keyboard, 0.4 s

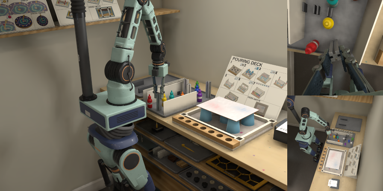R 61 683 1723, 0 100 0, 89 0 -46, 23. Base. Camera 1647, -1 37 93, 100 4 0

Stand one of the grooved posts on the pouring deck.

> d1 r20 x11
